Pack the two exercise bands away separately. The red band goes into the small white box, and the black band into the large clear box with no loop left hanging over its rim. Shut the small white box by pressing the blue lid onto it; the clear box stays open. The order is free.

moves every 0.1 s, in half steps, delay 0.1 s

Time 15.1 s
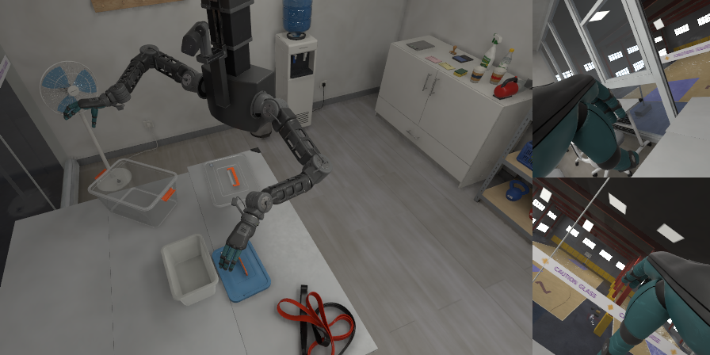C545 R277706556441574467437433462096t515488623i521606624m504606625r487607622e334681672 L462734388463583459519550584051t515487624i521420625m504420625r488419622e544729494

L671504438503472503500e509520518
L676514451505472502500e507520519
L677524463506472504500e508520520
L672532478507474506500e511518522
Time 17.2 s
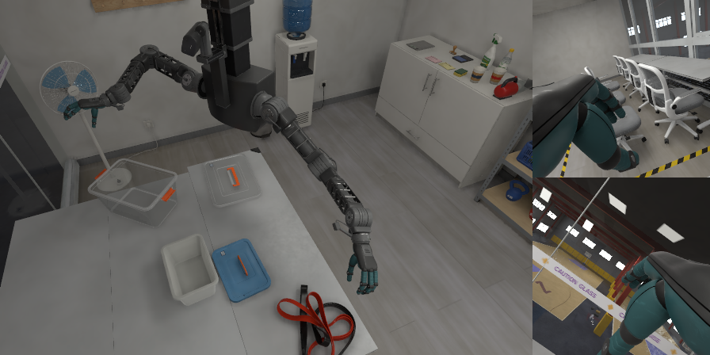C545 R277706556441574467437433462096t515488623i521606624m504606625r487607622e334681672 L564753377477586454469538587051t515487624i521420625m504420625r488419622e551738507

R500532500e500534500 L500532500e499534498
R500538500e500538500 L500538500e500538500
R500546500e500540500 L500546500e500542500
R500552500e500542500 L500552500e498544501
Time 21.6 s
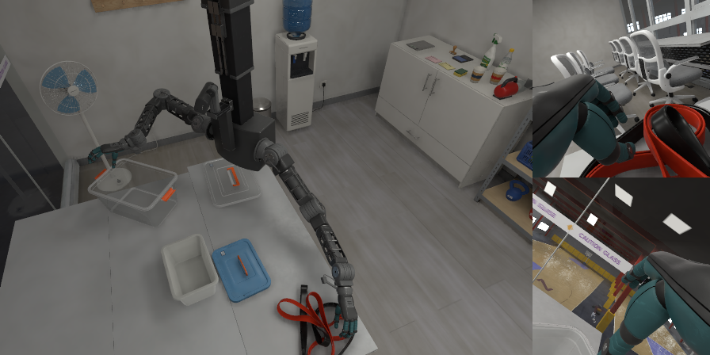C545 R277771556441574467437433462096t515488623i521606624m504606625r487607622e334746672 L560834370476586455468537587031t515476624i521430625m504428625r488429622e544804501

L497554493t500498500i500504500m500505500r500505500
L498552494t500498501i500504500m500504500
L499544496t500499501m500504500r500505500
L499528498i500504500m500504500r500505500
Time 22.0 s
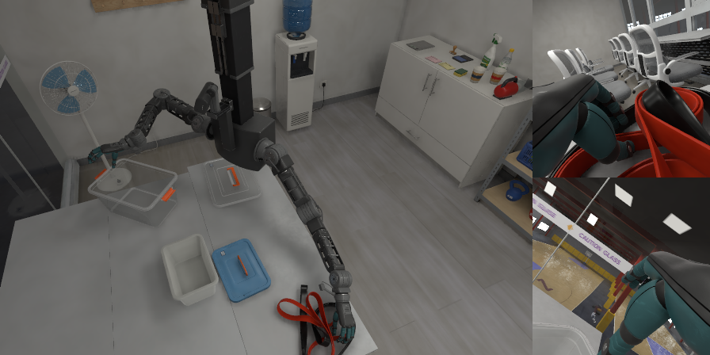C545 R277771556442574467437433461096t515488623i521606624m504606625r487607622e334746672 L559845369476586455468537587025t515473624i521434625m504432625r488433622e540804498

L500512500t500496500i500504500m500504500r500505500
Lt500496500i500504500m500504500
L497510503t500496500i500504500m500504500r500506500
L497512503t500496500i500504500m500504500r500506499
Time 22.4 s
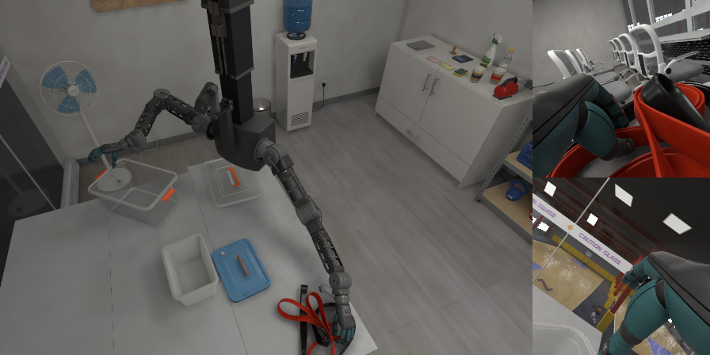C545 R278771555442574467436433462096t515488623i521606624m504606625r487607622e334746672 L560847368477586454468538587016t515469624i521438625m504436625r488436622e539804497

Lt500496500i500504500m500505500r500507499
L497512503t500496500i500504500m500505500r500507499
L498512505t499496500i500505500m500505500
Lt499495500i500505500m500505500r499500500
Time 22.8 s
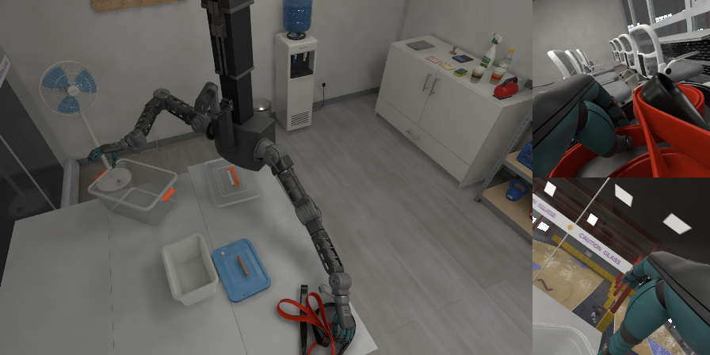C545 R278771555442574467436433462096t515488623i521606624m504606625r487607622e334746672 L560847368477586454469538587009t516466625i521442626m504441625r488441622e538804497

Lt500493500i500506500m500505500
Lt500498499i500507499m500506500
Li500503499m500506500
Lt500484495i500509497m500504498r500503499
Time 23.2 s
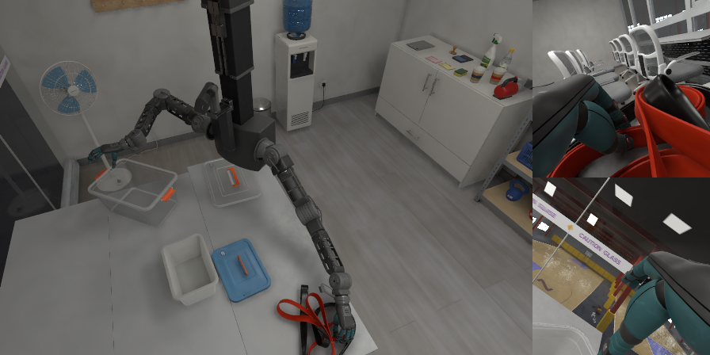C545 R278771555442574467436433462096t515488623i521606624m504606625r487607622e334746672 L560846368477586454469538587007t516468626i521446627m504445626r487438623e539804497

R499492503e500492500 L496510506t502468489i499515494m500506496r501505498e497494499
R499478503e500480500 L496496506t504457481i498522490m501509494r501507497e497480499
R499464503e500464500 L496476506t504457479i497523489m501511494e500466500
R498452501e500456500 L497458503e501458502
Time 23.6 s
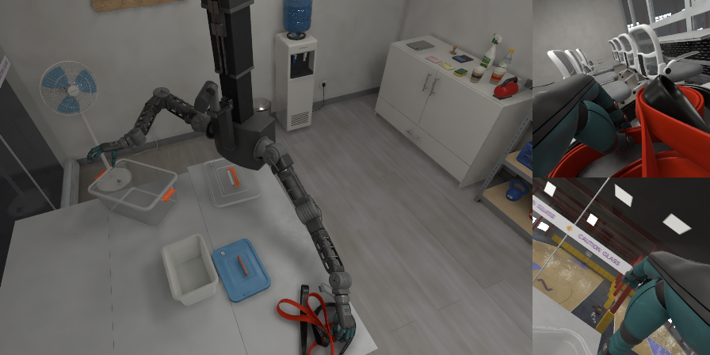C545 R278768556442574467437433462096t515488623i521606624m504606625r487607622e334744672 L559845368477586455469537587005t516466626i521446626m505446626r488442621e538802496

R500444500e501454502 L500440500e505454502
R502446499e500454500 L502440499i497523489e505454502
R502456499e500454500 L502450499t504457478e502454499
R500460500e500456500 L500456500i497523489e500456500
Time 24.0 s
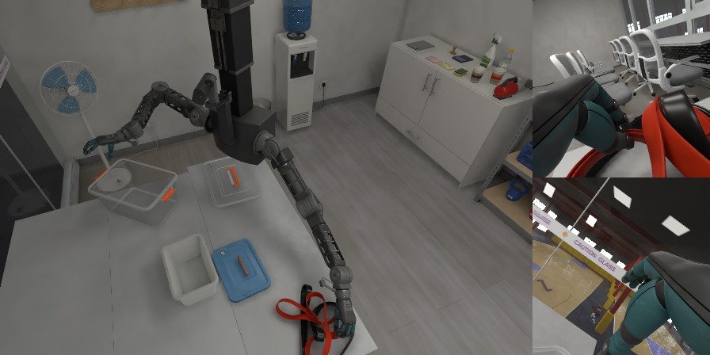C545 R278756556442574467437433461096t515488623i521606624m504606625r487607622e334734672 L559834369477586455468537587004t516466626i521447626m505446626r488445620e539793497

R500458500e500458500 L500456500i498524489e500456500
R500456500e500456500 L502456499m500511494e500454500
R500458500e500456500 L502456499e500454500
R500464500e500456500 L500462500t505456478e499456498
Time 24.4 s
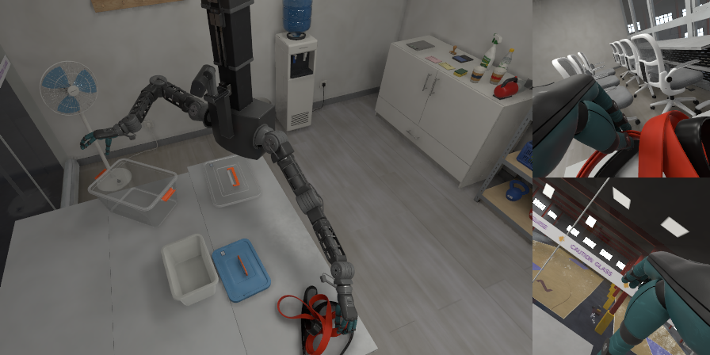C545 R278747556442574467437433461096t515488623i521606624m504606625r487607622e334725672 L559825369477586455468537587004t515466626i521447626m505446625r488445620e539783497

R499476498e499464498 L500474500i498524488e497462497
Re499482498 Le496480495
hold
hold
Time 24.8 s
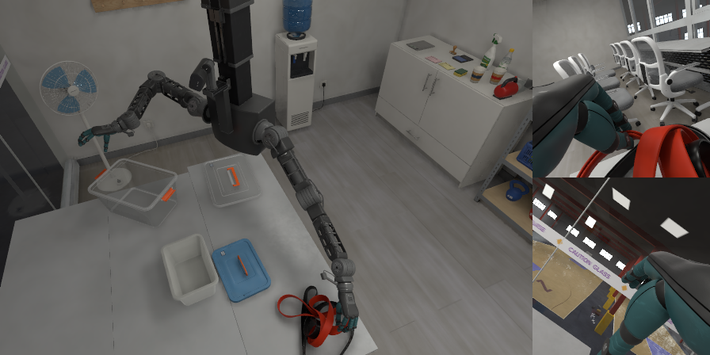C545 R277743556442574467437433461096t515488623i521606624m504606625r487607622e334718672 L559821368477586455468537587004t516466626i521447626m504446625r488445620e538776497

hold
hold
hold
hold
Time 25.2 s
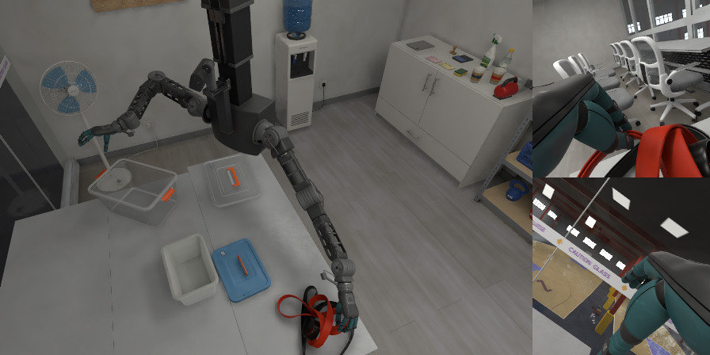C545 R277743556442574467437433461096t515488623i521606624m504606625r487607622e334718672 L559821368477586455468537587004t516466626i521447626m504446625r488445620e538776496

L500490500
L498482501
L498472501501500497500
L496464501500500496500
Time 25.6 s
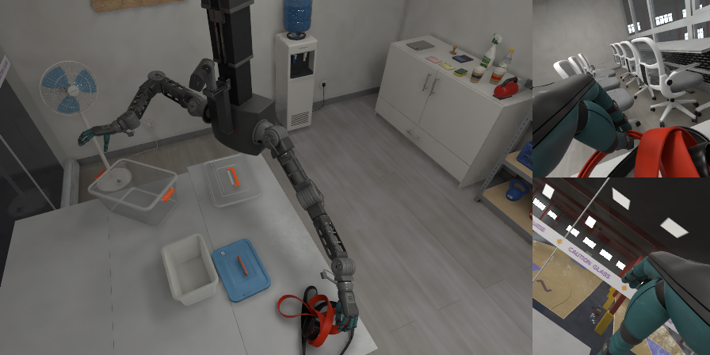C545 R277743556442574467437433461096t515488623i521606624m504606625r487607622e334718672 L559819369477586455468537587004t516466626i521447626m504446625r488445620e539777497

L496454501498498494500
L494446502497496493500
L493436503496496489500
L491428504495494487500
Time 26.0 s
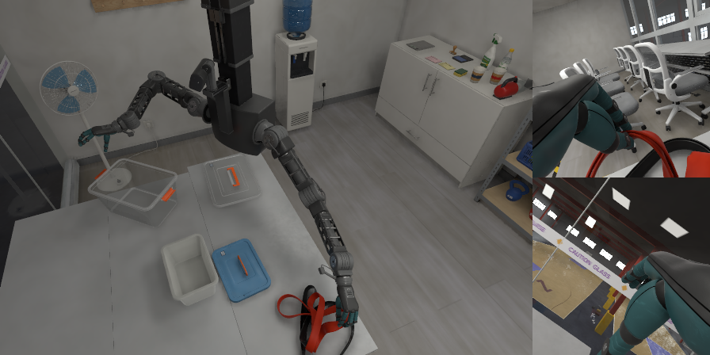C545 R277743556442574467437433461096t515488623i521606624m504606625r487607622e334718672 L558808369482586453469541586004t516466626i521447626m504446626r488445620e542778500

L491420504496494484500
L489412504496494484500
L489400504494494485500
L488392503493492483500
